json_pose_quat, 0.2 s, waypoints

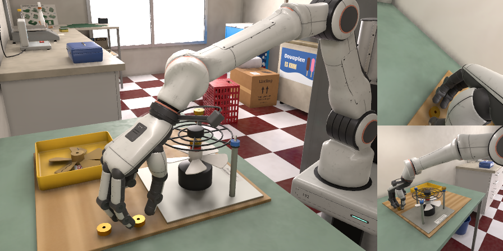R 744 -154 861, 0 0 -100, 99 -17 0, 29, tips 21 41 176, 34 92 178, 9 92 178, -14 58 93, -30 56 84. Base. Camera 1065 313 1272, -65 -66 -37, -71 70 0
{"arm": {"position": [0.744, -0.154, 0.861], "rotation": [0.001, -0.764, -0.645, -0.001], "gripper": 0.029, "thumb": [0.021, 0.041, 0.176], "index": [0.034, 0.092, 0.178], "middle": [0.009, 0.092, 0.178], "ring": [-0.014, 0.058, 0.093], "little": [-0.030, 0.056, 0.084]}, "base": [0.000, 0.000, 0.000]}

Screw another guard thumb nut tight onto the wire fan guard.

{"arm": {"position": [0.744, -0.154, 0.851], "rotation": [0.001, -0.765, -0.644, -0.002], "gripper": 0.025, "thumb": [0.021, 0.044, 0.176], "index": [0.034, 0.089, 0.178], "middle": [0.009, 0.088, 0.178]}}
